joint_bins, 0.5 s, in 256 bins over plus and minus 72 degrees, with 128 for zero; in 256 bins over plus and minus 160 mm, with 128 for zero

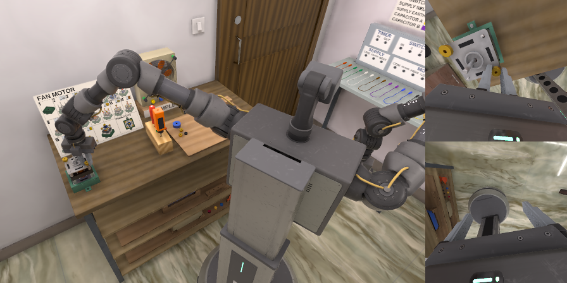R joints 127 15 -134 144 -43 -1 -156, 342 -180 914, 0 0 -100, 0 -100 0, 110. L joints 37 136 -148 82 12 43 -83, -263 712 943, 0 0 -100, 61 -80 0, 19. Torso joints 678. Base. Camera -587 -133 1762, 61 42 -67, 58 -81 2

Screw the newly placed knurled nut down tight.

128 128 128 128 128 128 128 255 128 128 129 128 126 128 83 80 128 128 128 128
